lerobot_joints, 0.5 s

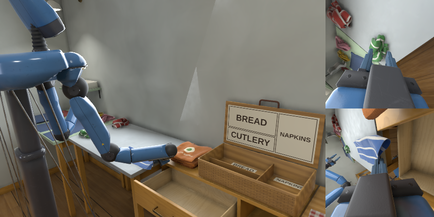R joints 32 12 76 50 -105 -21, 481 -268 851, 16 78 -61, 1 -62 -78, 3. L joints 39 5 120 2 -97 -108, 438 495 973, 38 27 -88, -85 -28 -45, 39. Torso joints 714. Base. Camera -356 -1269 1547, 66 71 -27, 72 -69 -7
{"right_j1.pos": 31.6, "right_j2.pos": 12.3, "right_j3.pos": 76.4, "right_j4.pos": 50.3, "right_j5.pos": -105.1, "right_j6.pos": -21.1, "right_grip.pos": 3, "left_j1.pos": 38.8, "left_j2.pos": 4.7, "left_j3.pos": 120.0, "left_j4.pos": 1.6, "left_j5.pos": -96.5, "left_j6.pos": -108.1, "left_grip.pos": 41, "t1.pos": 714.1, "forward.pos": 0.0, "left.pos": 0.0, "turn_left.pos": 0.0}

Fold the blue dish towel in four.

{"right_j1.pos": 35.0, "right_j2.pos": 12.4, "right_j3.pos": 86.9, "right_j4.pos": 44.7, "right_j5.pos": -109.1, "right_j6.pos": -19.3, "right_grip.pos": 0, "left_j1.pos": 38.8, "left_j2.pos": 4.7, "left_j3.pos": 119.9, "left_j4.pos": 1.6, "left_j5.pos": -96.5, "left_j6.pos": -108.1, "left_grip.pos": 41, "t1.pos": 714.1, "forward.pos": 0.0, "left.pos": 0.0, "turn_left.pos": 0.0}
